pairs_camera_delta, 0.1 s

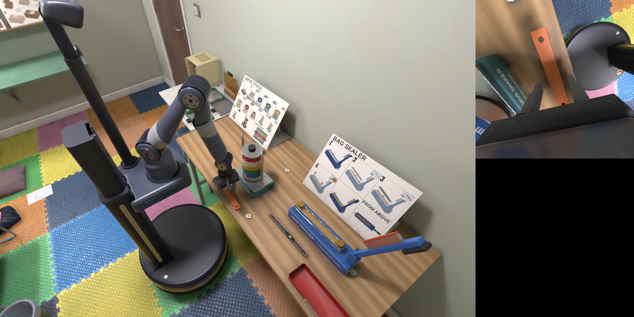R -46 163 1246, 6 68 73, -88 39 -29, 52. Base. Camera 1051, -6 -69 -72

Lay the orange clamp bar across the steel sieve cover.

position x=+1 y=+6 z=+5 | base forward=+0 left=+0 turn_left=+0.0
